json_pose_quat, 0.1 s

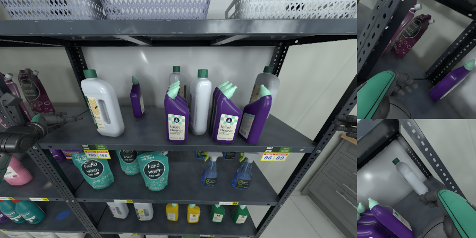R 331 -395 150, 56 79 -25, 82 -58 1, 96, tips 16 -18 120, 21 110 122, 4 111 123, -12 112 119, -28 109 99. L 531 458 79, 91 -31 -27, -32 -95 -1, 77, tips 15 0 125, 21 -93 126, 4 -92 125, -13 -93 121, -27 -93 108. Base. Camera 93 2 299, 89 1 -46, 1 -100 0
{"right": {"position": [0.331, -0.395, 0.150], "rotation": [0.278, -0.701, -0.367, -0.545], "gripper": 0.096, "thumb": [0.016, -0.018, 0.120], "index": [0.021, 0.110, 0.122], "middle": [0.004, 0.111, 0.123], "ring": [-0.012, 0.112, 0.119], "little": [-0.028, 0.109, 0.099]}, "left": {"position": [0.531, 0.458, 0.079], "rotation": [0.096, 0.784, -0.132, 0.599], "gripper": 0.077, "thumb": [0.015, 0.000, 0.125], "index": [0.021, -0.093, 0.126], "middle": [0.004, -0.092, 0.125], "ring": [-0.013, -0.093, 0.121], "little": [-0.027, -0.093, 0.108]}, "base": [0.000, 0.000, 0.000]}

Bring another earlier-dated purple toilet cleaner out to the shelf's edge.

{"right": {"index": [0.021, 0.113, 0.120], "little": [-0.028, 0.110, 0.099]}, "left": {"position": [0.575, 0.467, 0.077], "rotation": [0.088, 0.786, -0.121, 0.600], "gripper": 0.073, "thumb": [0.015, -0.001, 0.125], "index": [0.021, -0.092, 0.126], "middle": [0.004, -0.091, 0.125], "little": [-0.028, -0.093, 0.108]}}
